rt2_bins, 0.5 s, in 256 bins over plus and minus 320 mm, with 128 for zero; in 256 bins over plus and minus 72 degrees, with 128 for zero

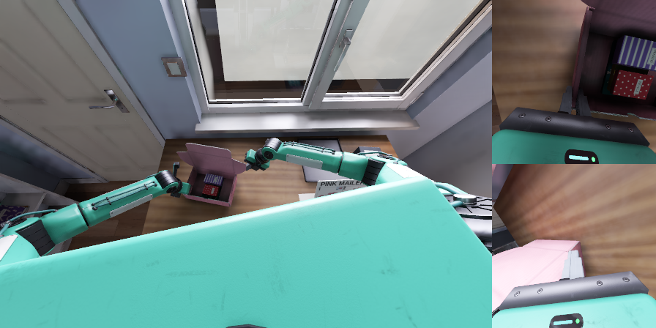R 525 -105 123, 16 47 -87, -36 -79 -49, 0. L 495 217 59, 19 -8 -98, -40 -91 0, 9. Base. Head -12 60. Camera 120 -14 889, 48 -10 -87, -21 -98 0

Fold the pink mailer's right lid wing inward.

0 108 140 128 123 109 124 254 128 128 128 128 128 128 254 128 128 128 128 128
